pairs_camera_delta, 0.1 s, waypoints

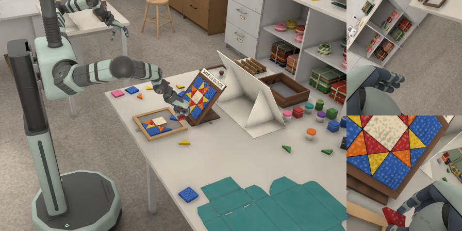R 42 2 1755, 1 82 58, 100 -5 5, 10, tips 13 23 104, 13 54 105, 6 37 56, -8 35 50. L -318 -465 2195, -1 82 57, -86 29 -43, 81, tips 13 10 103, 18 -89 104, 3 -89 105, -11 -90 102. Base. Camera 1929, 0 -82 -57

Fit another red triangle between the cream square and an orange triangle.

R: position x=+0 y=+1 z=-1 rotation rx=+0.4 ry=+0.0 rz=+0.1 grip=-10 thumb thumb_x=+0 thumb_y=+4 thumb_z=-1 index index_x=+0 index_y=-4 index_z=-1 middle middle_x=+0 middle_y=+0 middle_z=+0 ring ring_x=+0 ring_y=+0 ring_z=+0 | L: position x=+0 y=+0 z=-2 rotation rx=+0.3 ry=+0.5 rz=+0.0 | base forward=+4 left=+28 turn_left=-0.7
